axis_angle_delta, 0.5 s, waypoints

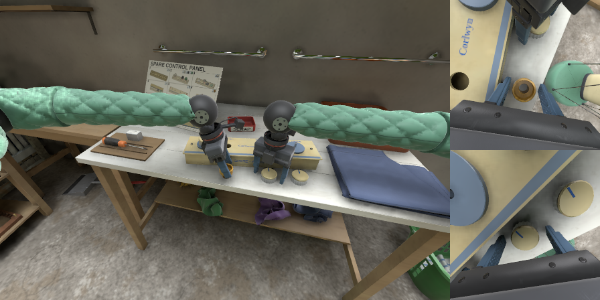R 603 -106 17, 0 0 -100, -50 -87 0, 82. L 602 32 40, 0 -35 -94, -100 0 1, 57. Base. Camera 149 6 439, 81 6 -59, 8 -100 0

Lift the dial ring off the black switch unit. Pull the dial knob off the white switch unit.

right position: 2.9 0.0 8.6
left position: 1.7 2.2 8.1; rotation: 0.33 -0.31 -0.89 9.2
base: 0.0 0.0 0.0
